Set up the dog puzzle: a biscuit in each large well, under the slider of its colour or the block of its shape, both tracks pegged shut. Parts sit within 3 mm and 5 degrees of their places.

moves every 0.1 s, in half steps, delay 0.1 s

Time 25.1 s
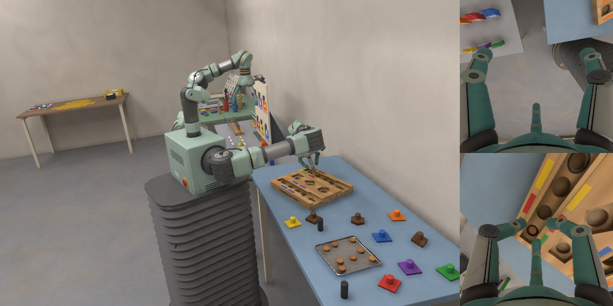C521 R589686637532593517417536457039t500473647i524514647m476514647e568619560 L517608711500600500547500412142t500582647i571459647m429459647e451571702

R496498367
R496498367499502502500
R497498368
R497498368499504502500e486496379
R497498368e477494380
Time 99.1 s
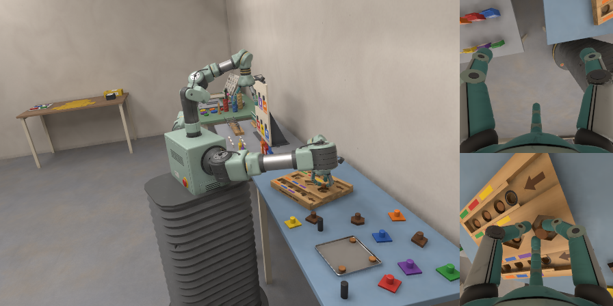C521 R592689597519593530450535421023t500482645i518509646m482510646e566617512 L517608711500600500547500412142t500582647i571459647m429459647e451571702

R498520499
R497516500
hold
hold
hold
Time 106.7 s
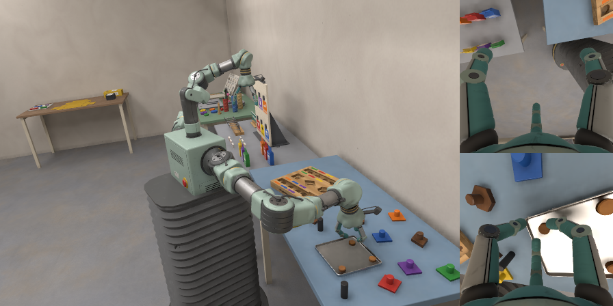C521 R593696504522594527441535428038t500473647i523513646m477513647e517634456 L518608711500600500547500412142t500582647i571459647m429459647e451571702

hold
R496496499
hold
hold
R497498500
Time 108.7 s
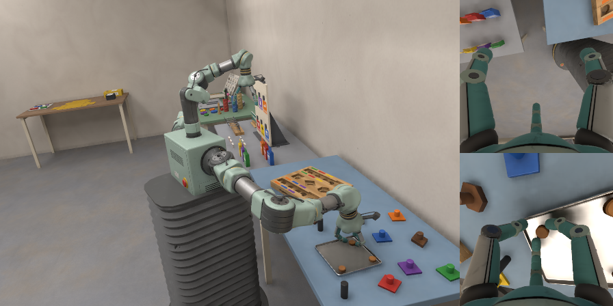C521 R592701504522594527441535428028t500479647i520511647m480511646e517634456 L518608711500600500547500412142t500582647i571459647m429459647e451571702

Rt500503499i495498499m505497499
Ri496498499m504498499
hold
hold
hold
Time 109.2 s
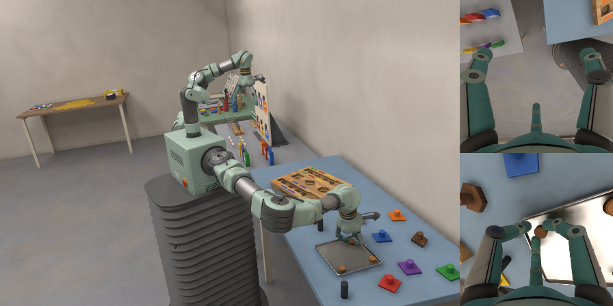C521 R592701504522594527440535428023t500482646i518509646m482509646e517634456 L518608711500600500547500412142t500582647i571459647m429459647e451571702

hold
hold
R499496502
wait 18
R499474502
R496452505
R491430524500504500500e503500502
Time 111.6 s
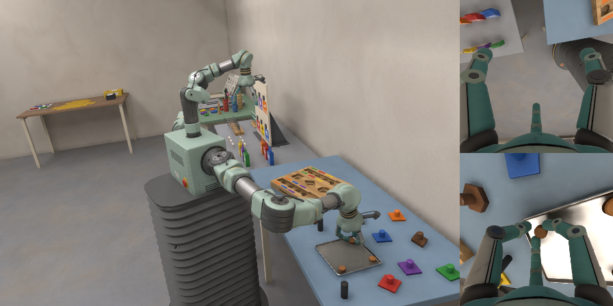C521 R592699505522594527440535428023t500482646i518509646m482509646e517634456 L518608711500600500547500412142t500582647i571459647m429459647e451571702

R480426548500508500500e508500503
R471438582500510500500e521494509
R463458606498510499500
R459478620500510500500
R456490623500510500500
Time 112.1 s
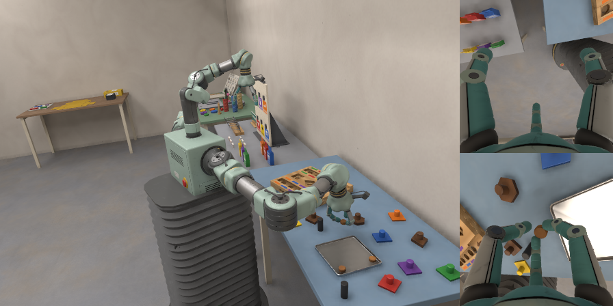C521 R586686523524594525435535432023t500482646i518509646m482509646e522632458 L517608711500600500547500412142t500582647i571459647m429459647e451571702

R455496625500510500500
R455496625500510500500
R455496625502510501500e588458567
R455498625502510501500
R455496625501512498500
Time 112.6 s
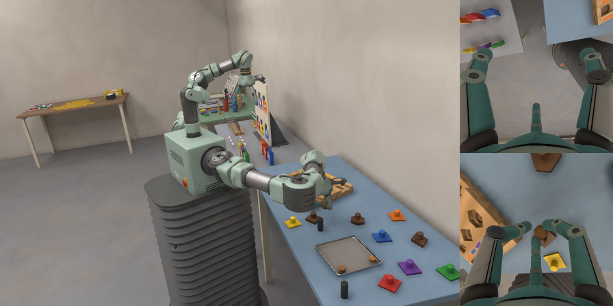C521 R577686551526594523430535438023t500482646i518509646m482509646e540623471 L518608711500600500547500412142t500582647i571459647m429459647e451571702

R455498625501512498500
R455498625502510501500
R455498625502510501500e587470638
R455496625502510501500e577474650
R456496623500510500500e566478659
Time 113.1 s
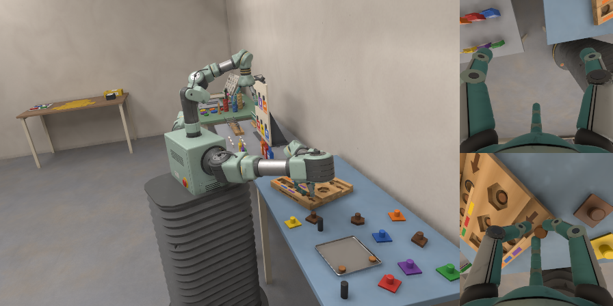C521 R568686577528594521426535443023t500482646i518509646m482509646e557618493 L518608711500600500547500412142t500582647i571459647m429459647e451571702

R456498623500510500500e554490657
R456498623501510498500e539494663
R455498625503512500500e526496661
R456496623502510501500
R456498623500510500500
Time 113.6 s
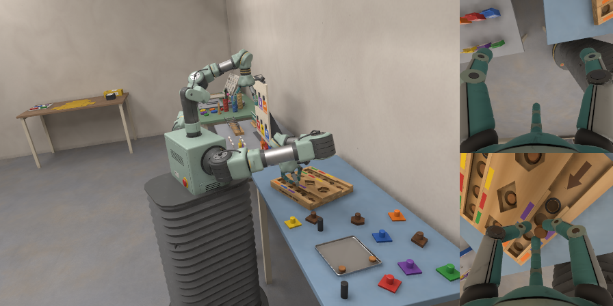C521 R558686608530594518421535450023t500482646i518509646m482509646e569614536 L517608711500600500547500412142t500582647i571459647m429459647e451571702

R457502619500510500500
R462508603501510498500
R471514579502510501500
R482510545
R491504518
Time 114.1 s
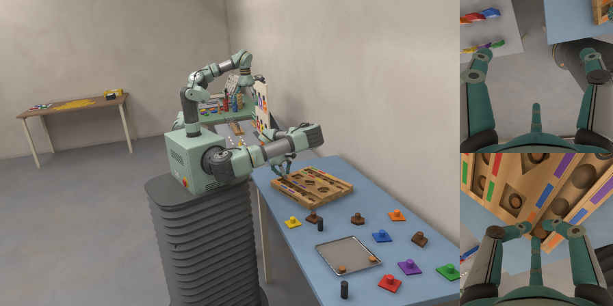C521 R550688630531594516417535456023t500482646i518509646m482509646e567615560 L517608712500600500547500412142t500582647i571459647m429459647e451571702

R497498500501500498500
hold
hold
hold
hold
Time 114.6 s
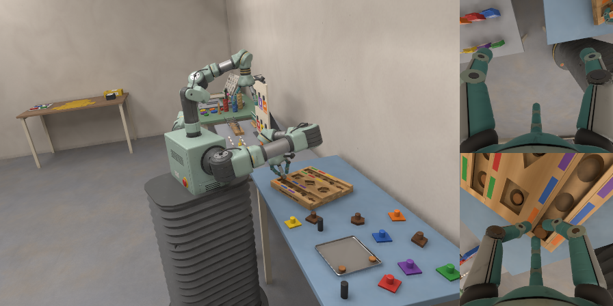C521 R550688631531594516417535456023t500482646i518509646m482509646e567616563 L517608711500600500547500412142t500582647i571459647m429459647e451571702

R501498496
hold
R501500496
hold
hold
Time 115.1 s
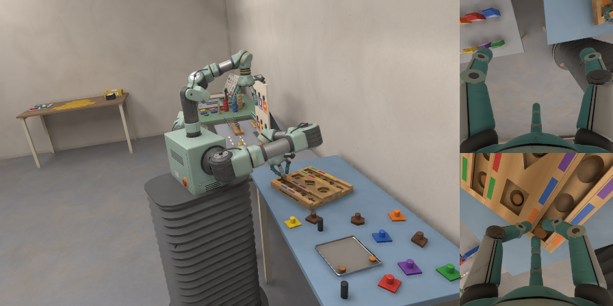C521 R550688630531594516417535456023t500482646i518509646m482509646e567616563 L517608711500600500547500412142t500582647i571459647m429459647e451571702

hold
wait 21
R498508496
R498516496
R498520496
R500514497
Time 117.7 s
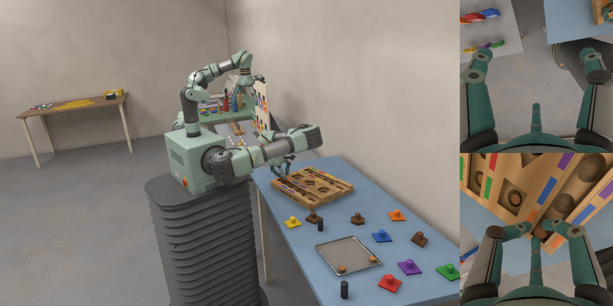C521 R550691630531594516417535456023t500482646i518509646m482509646e567618563 L517608711500600500547500412142t500582647i571459647m429459647e451571702

R500508497
hold
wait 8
Rt500497500i499501499m501501499
Rt500493501i502503500m497503500
Rt500492501i504504501m495504501
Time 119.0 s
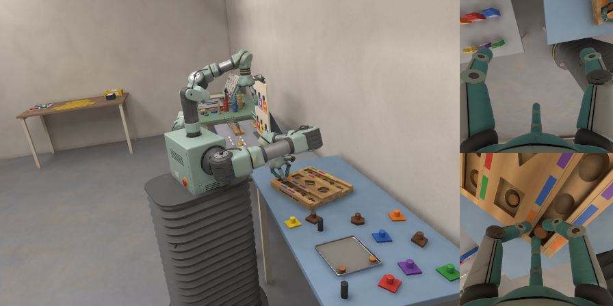C521 R550692630531594516417535456025t500481646i519510646m482510646e567619563 L517608711500600500547500412142t500582647i571459647m429459647e451571702

Ri504504501
Ri503502500
hold
hold
hold
R498478499t500499500i501500500m499501500
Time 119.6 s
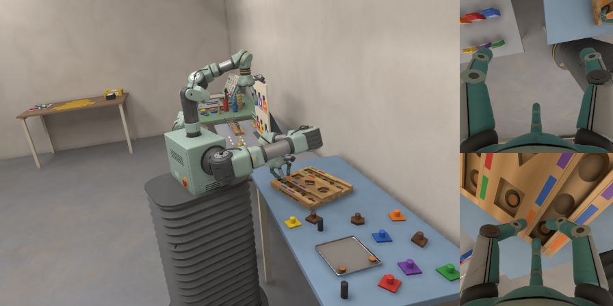C521 R550692630531594516417535456037t500474647i523513646m477513647e567619563 L517608711500600500547500412142t500582647i571459647m429459647e451571702

R501462493500502500500
R511458463500506500500t500499500
R521468428500512500500
R532480398500516500500
R538490385500516500500
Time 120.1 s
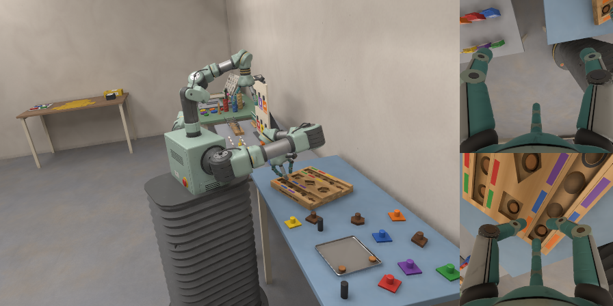C521 R553686620532594514415535461039t500473647i524514646m476514647e569614552 L517608711500600500547500412142t500582647i571459647m429459647e451571702

R540496379500518500500e508494377
R538498377500518500500
R537498379500518500500
R537498379500516500500
R537498379500516500500
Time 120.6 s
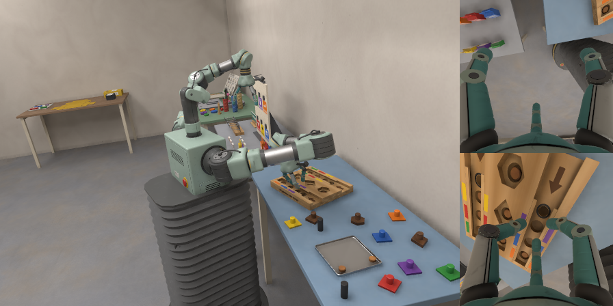C521 R562685595534594511411535472039t500473647i524514646m476514647e569613529 L517608711500600500547500412142t500582647i571459647m429459647e451571702

R539496380500516500500
R539498380498518499500
R539498380498518499500e448508375
R537498379498518499500
R537496382500516500500
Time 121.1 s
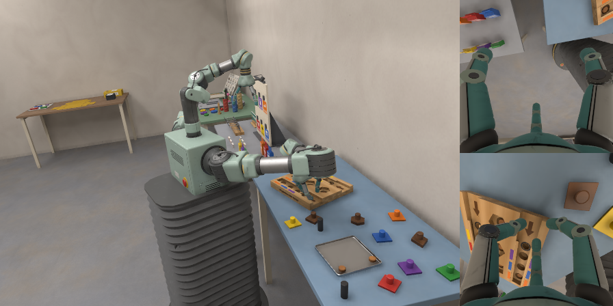C521 R571685568535594506408535484039t500473647i524514646m476514647e560616499 L517608711500600500547500412142t500582647i571459647m429459647e451571702

R536498380499516502500
R539498380500518500500
R539498380498518499500
R539498380498518499500
R537496382498516499500
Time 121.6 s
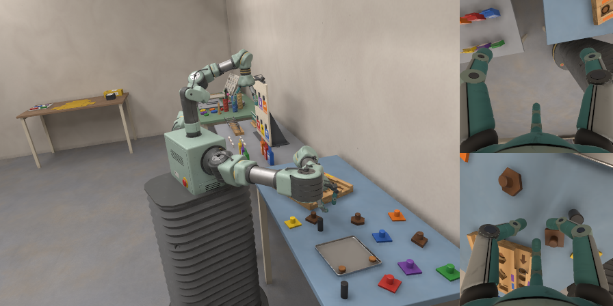C521 R581685537535594501406535498039t500473647i524513646m476514647e539624470 L517608711500600500547500412142t500582647i571459647m429459647e451571702

R537496382500516500500
R537496382498518499500
R537496382498518499500
R537498382498518499500e448526472
R537498382500516500500e455526477
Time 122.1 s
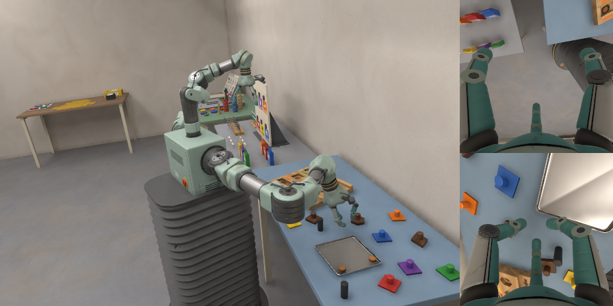C521 R589685513535594497407535509039t500473647i524513646m476514647e526629460 L517608711500600500547500412142t500582647i571459647m429459647e451571702

R537500382500516500500e464522481
R537502382498516499500e471516488
R536514383498518499500e479512491
R534526392498518499500e487508494
R526542419498518499500e500502500
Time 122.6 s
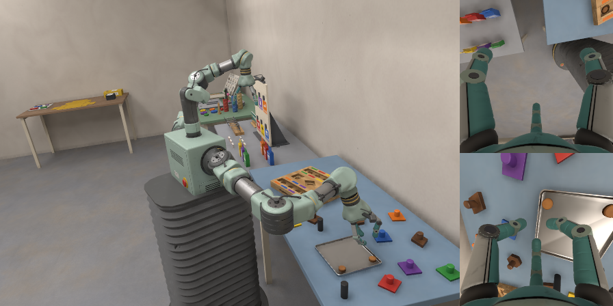C521 R599688483534594492409535523039t500473647i524513646m476514647e516635455 L518608711500600500547500412142t500582647i571459647m429459647e451571702

R515550448498516499500e508500503
R506538477e508500503
Re502502501
hold
hold
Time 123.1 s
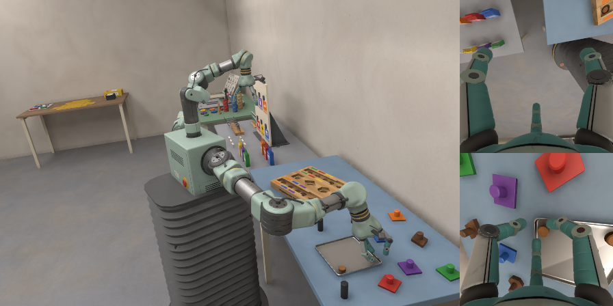C521 R602696476533594489411535529039t500473647i524513646m476514647e517635456 L518608711500600500547500412142t500582647i571459647m429459647e451571702

R496496502500502500500
R497496500
hold
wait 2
R496496502
R495496503
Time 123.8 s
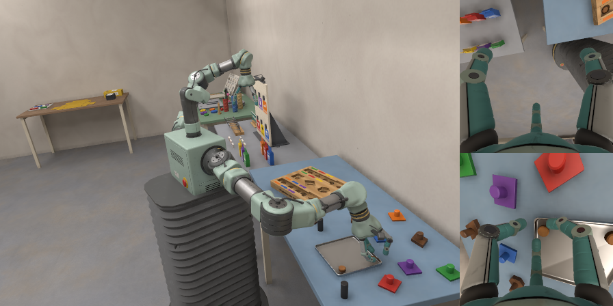C521 R602696476533594489411535530039t500473647i524513646m476514647e517635456 L518608711500600500547500412142t500582647i571459647m429459647e451571702

hold
hold
R499496502
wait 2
R509498476
R519502454
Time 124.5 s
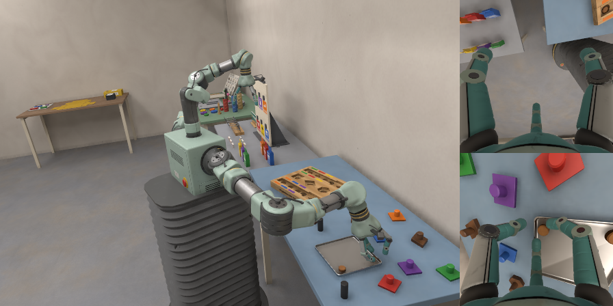C521 R602696476533594489411535530039t500473647i524513646m476514647e517635456 L518608711500600500547500412142t500582647i571459647m429459647e451571702

R516508457
R507510478
R500508497
hold
R492496507
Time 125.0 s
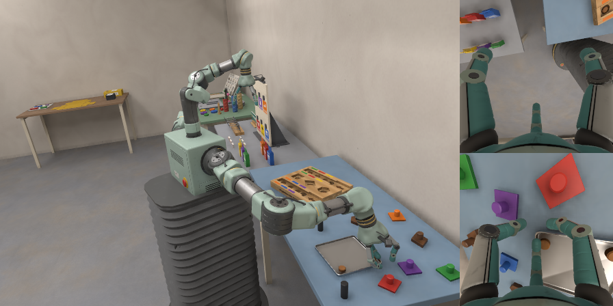C521 R604698470533594489411535530039t500473647i524513646m476514647e517635456 L518608711500600500547500412142t500582647i571459647m429459647e451571702

R485496509
R481496511
R479498511
R480498512
R481498511
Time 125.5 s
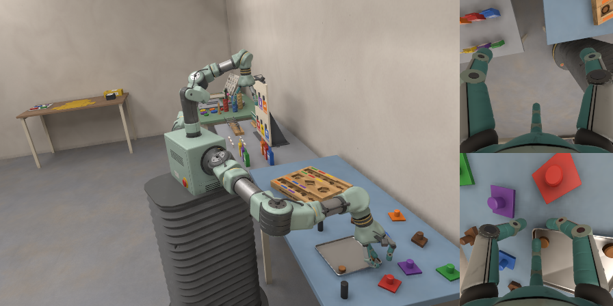C521 R601698472533594489411535530039t500473647i524513646m476514647e515636455 L517608711500600500547500412142t500582647i571459647m429459647e451571702

R487490507
R491482508
R490480525
R487484543
R487490538
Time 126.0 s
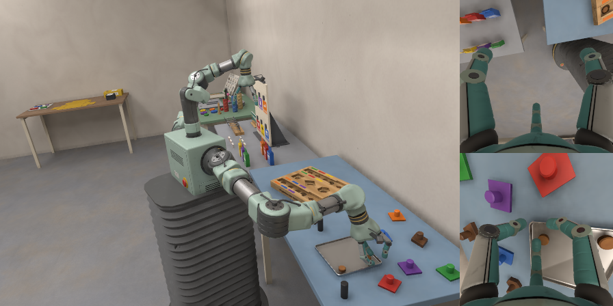C521 R599696474533594489411535530039t500473647i524513646m476514647e514636455 L518608711500600500547500412142t500582647i571459647m429459647e451571702

hold
hold
hold
R500512503
R499526507
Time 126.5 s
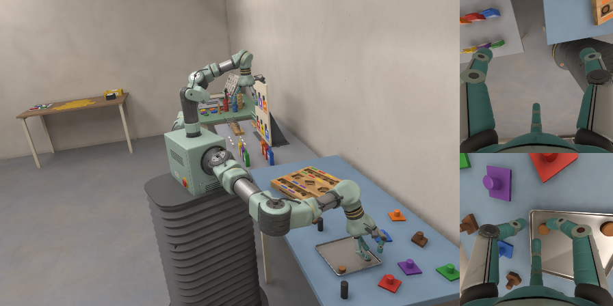C521 R598696479533594489411535530039t500473647i524513646m476514647e515635455 L518608711500600500547500412142t500582647i571459647m429459647e451571702

R499528507
R498520503e509504505
Re503508502
R497500500
hold
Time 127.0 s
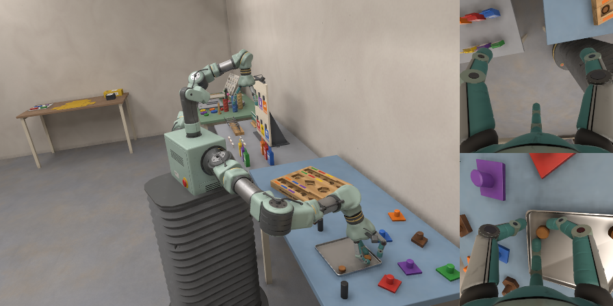C521 R599701480533594489411535530039t500473647i524513646m476514647e516636455 L518608711500600500547500412142t500582647i571459647m429459647e451571702

hold
hold
R497496500500498500500t500508500i493496500m507496500
Rt500502500i498499500m502499500
Rt500504499i496498499m505497498
Rt500504499i496498499m505497498
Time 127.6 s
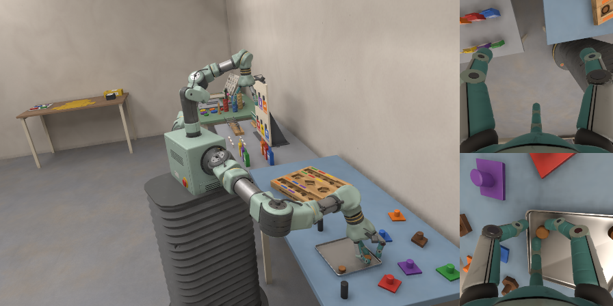C521 R598701480533594489411535529030t500477647i520512646m480512647e516636455 L518608711500600500547500412142t500582647i571459647m429459647e451571702

Rt500503500i498499500m503499500
R499496502500498500500t500503501i501501501m498501501
Rt500503501
Rt500501499i497499499m503499499
Rt500502498i494497498m506497498
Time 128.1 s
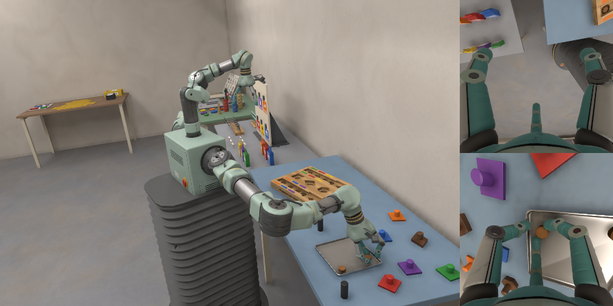C521 R599701480533594490411535528027t500482647i520512647m480511646e516636455 L518608711500600500547500412142t500582647i571459647m429459647e451571702

hold
Rt500502500
hold
hold
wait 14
R497474500
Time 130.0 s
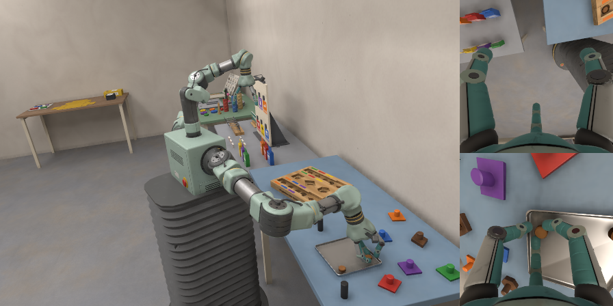C521 R599701480533594490411535528022t500484646i518509646m482509646e516636455 L518608711500600500547500412142t500582647i571459647m429459647e451571702

R496452505
R489436527500494500500
R481434554500488500500
R471446585498482499500
R464464607498480499500
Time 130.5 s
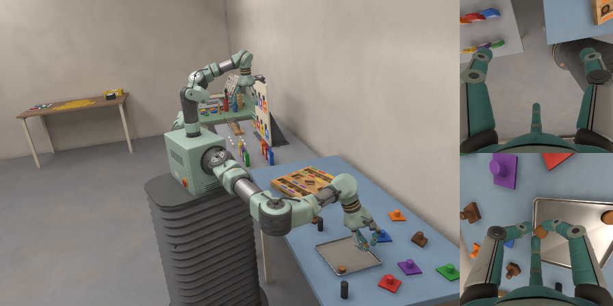C521 R596689488534594492409535523022t500484646i518509646m482509646e516635455 L517608711500600500547500412142t500582647i571459647m429459647e451571702

R461482620500480500500
R460492621500480500500
R460496624502482501500
R459496623502482501500
R459496623502480501500
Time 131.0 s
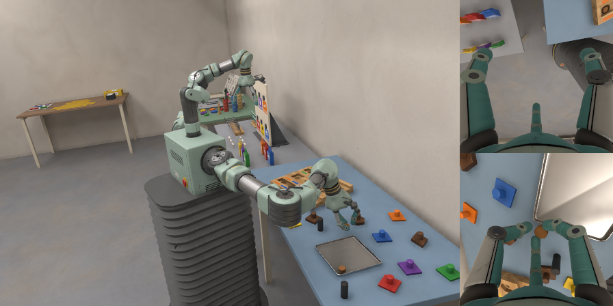C521 R588687516535594497407535509022t500484646i518509646m482509646e526630460 L518608711500600500547500412142t500582647i571459647m429459647e451571702

R459496623500480500500
R459498623500480500500e582462564
R460496624500482500500e587456574
R460496624502480501500
R459496623502480501500
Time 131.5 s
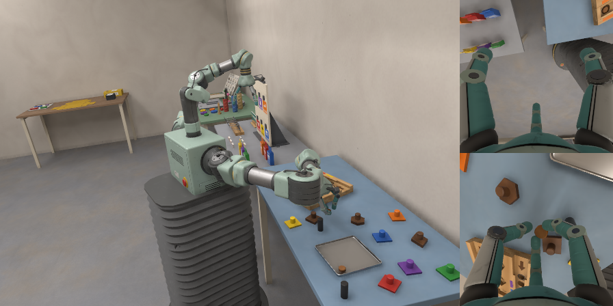C521 R580687541536593501407536496022t500484646i518509646m482509646e540623471 L518608711500600500547500412142t500582647i571459647m429459647e451571702

R459498623502480501500
R460498621500482500500
R460498621500482500500e573476621
R459496623500480500500e564478629
R459496623502480501500e553482633
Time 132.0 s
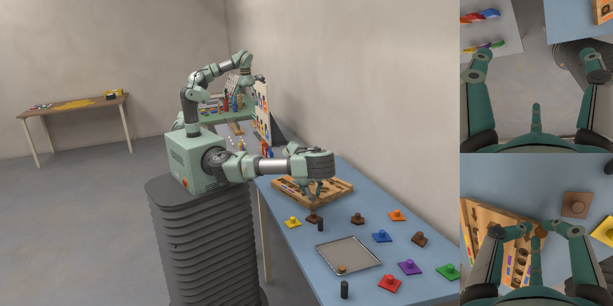C521 R570687573535594507409535480022t500484646i518509646m482509646e562615501 L518608711500600500547500412142t500582647i571459647m429459647e451571702

R460498621502480501500
R460498621503480500500
R460498621501480498500
R462498623500480500500
R463498618500482500500
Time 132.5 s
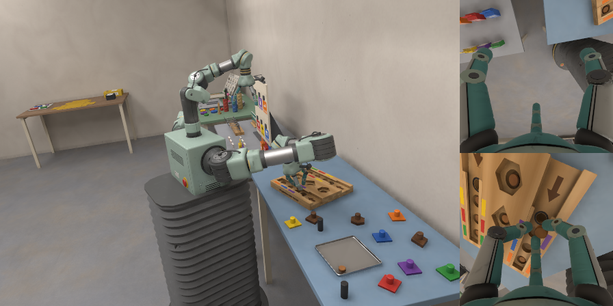C521 R562687598533594512412535468022t500484646i518509646m482509646e569614526 L517608711500600500547500412142t500582647i571459647m429459647e451571702

R467502604502482501500
R471504582503482500500
R483502548
hold
R499498502500498500500
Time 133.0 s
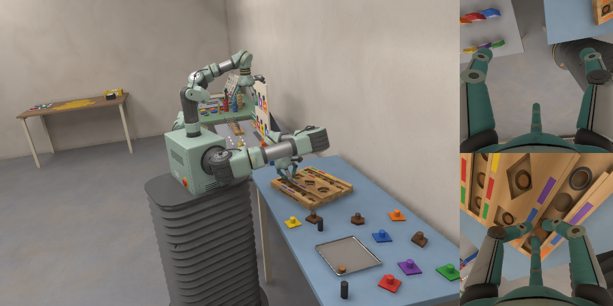C521 R556688618531594516417535457022t500484646i518509646m482509646e569615548 L517608711500600500547500412142t500582647i571459647m429459647e451571702

R500498497
hold
hold
hold
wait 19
R500510497
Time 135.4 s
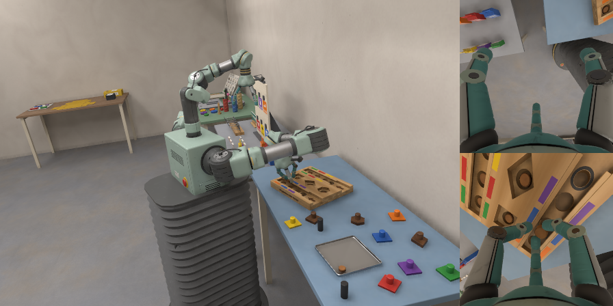C521 R556688618531594516417535457022t500484646i518509646m482509646e569615548 L517608711500600500547500412142t500582647i571459647m429459647e451571702

R500524497
R500528497e502518504
R500524497e501514506
R500516497
R500512497
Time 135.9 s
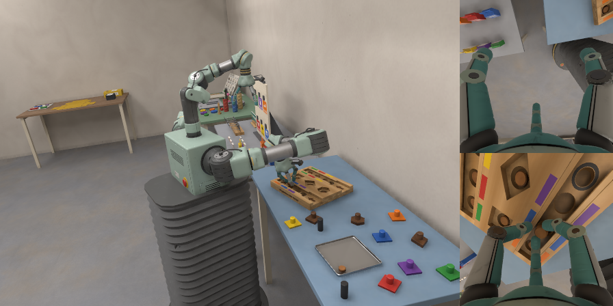C521 R556693618531594516417535457022t500484646i518509646m482509646e570618549 L517608711500600500547500412142t500582647i571459647m429459647e451571702

hold
hold
hold
R497498498
hold
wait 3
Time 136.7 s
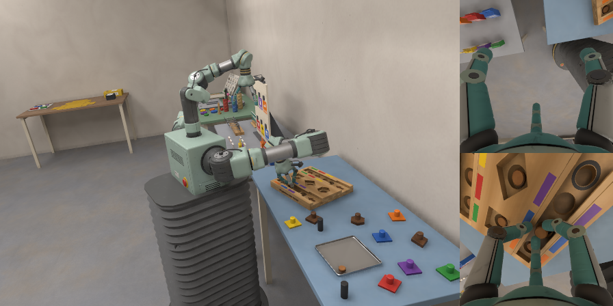C521 R556695618531594516417535457022t500484646i518509646m482509646e570619549 L517608711500600500547500412142t500582647i571459647m429459647e451571702

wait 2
Rt500499500i497499499m504499499
Rt500496501i500501500m501501500
Rt500492501i503503501m497504501
Rt500491501i504504501m495504501
Ri504504500m495504500
Ri503502500m497502500
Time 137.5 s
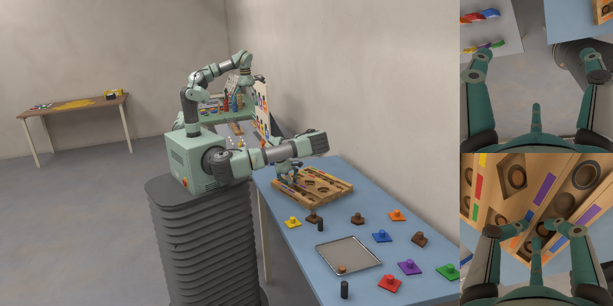C521 R556695618531594516417535457034t500475647i522512647m478513647e570619549 L517608711500600500547500412142t500582647i571459647m429459647e451571702

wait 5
R500498497
R501500496
hold
hold
hold
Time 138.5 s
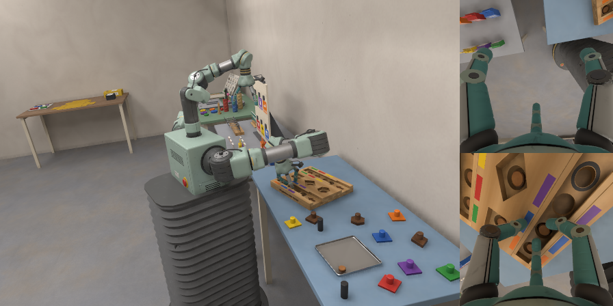C521 R557695618531594516417535457037t500474647i523513647m477513647e570619549 L517608711500600500547500412142t500582647i571459647m429459647e451571702

R497478498t500499500m499500500
R501458493
R508442471500508500500
R517444440500518500500
R526456409500524500500
R532472388500524500500
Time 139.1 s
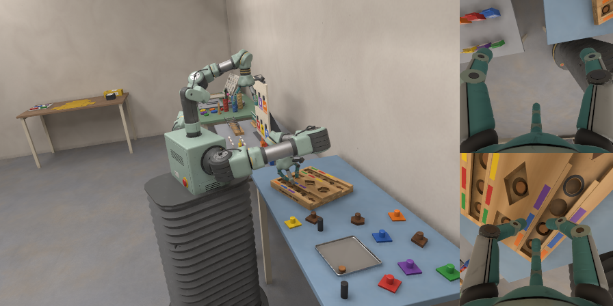C521 R559686611532594514414535462038t500473647i523513647m476513647e569612539 L517608711500600500547500412142t500582647i571459647m429459647e451571702

R534486376500524500500
R535494372500524500500
R532498372500524500500e472504374
R528498374500524500500e464504372
R524498373500524500500
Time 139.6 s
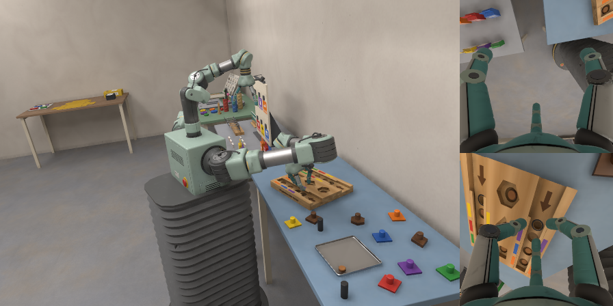C521 R566683586534594509409535478038t500473647i523513647m476513647e566612515 L517608711500600500547500412142t500582647i571459647m429459647e451571702

R522498372498524499500
R519498372498524499500
R519498372498524499500
R515498372500526500500
R515498372500526500500
